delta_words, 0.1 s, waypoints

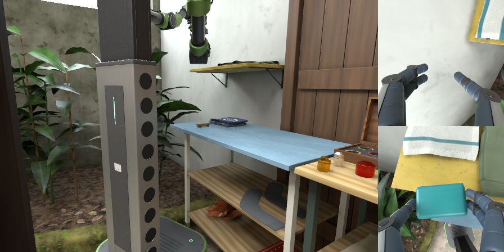R 89 -219 1628, 33 89 32, 70 0 -72, 90, tips 0 -54 145, 12 53 146, -12 53 146. L 121 -388 1945, 72 53 45, -45 85 -28, 50, tips 0 34 145, 12 -33 147, -12 -33 146. Base. Camera 1073, 0 18 98, 100 0 0

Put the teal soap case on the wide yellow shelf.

R right 9 down 7 away 77 cw 9 close 15t500510500i500492500m500492500 L right 0 close 1t500500500i500500500m500500500 B500500500
